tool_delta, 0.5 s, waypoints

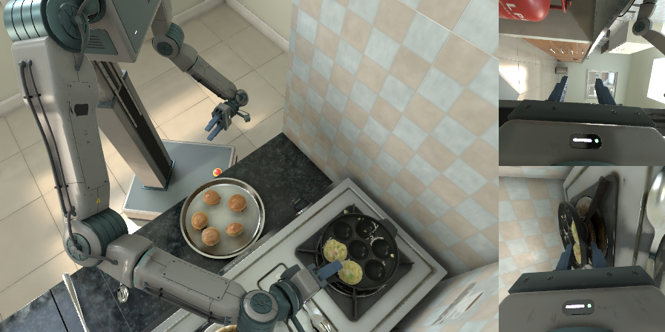R 148 741 142, 77 43 46, -35 90 -25, 33. L -204 1049 732, -53 -3 -85, 1 -100 3, 52. Camera 1728, -4 87 48, 100 4 0

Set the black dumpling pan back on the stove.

R498493441500500500500 L500500501500500500500
